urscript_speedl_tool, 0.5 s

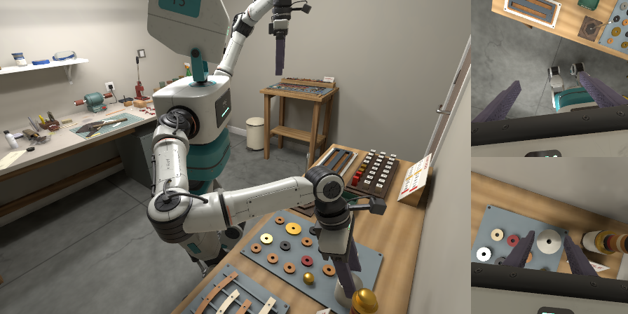R 243 529 342, 32 93 -18, -49 0 -87, 64. L 165 164 980, 0 100 0, -22 0 -98, 128. Base. Camera 604, -3 49 87, 100 5 0

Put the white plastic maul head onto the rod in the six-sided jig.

speedl(in_tool([-0.013, 0.000, 0.029, 0.00, 0.00, 0.00]), a=5) # right
rq_move(128) # right
speedl(in_tool([0.000, 0.000, 0.000, 0.00, 0.00, 0.00]), a=5) # left
rq_move(0) # left
set_base([0.000, 0.000, 0.000])
